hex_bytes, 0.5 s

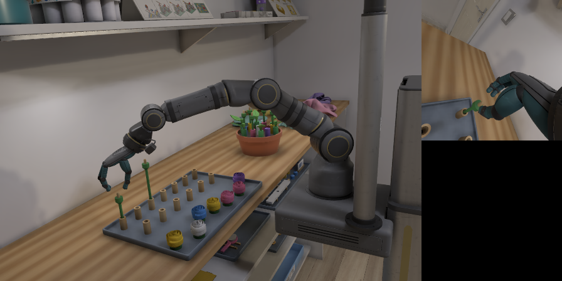R -293 383 878, -9 100 -2, -98 -10 -18, 31, tips 13 17 104, 20 61 105, 6 61 105. Base. Camera 524, -2 30 95, 100 8 0

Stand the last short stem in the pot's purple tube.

7F47E98FA8008008009D5800800800800800800800800800800800800
